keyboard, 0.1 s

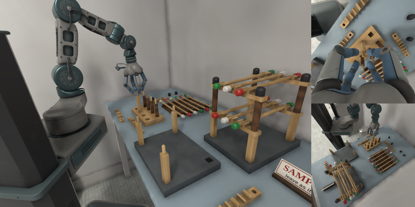R -135 255 890, 5 100 2, 89 -5 45, 38, tips 0 -28 157, 28 0 157, 0 29 157, -29 0 158. Base. Camera 431, -4 37 93, 100 10 0

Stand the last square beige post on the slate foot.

> f12 x8 middle 0 -1 -1
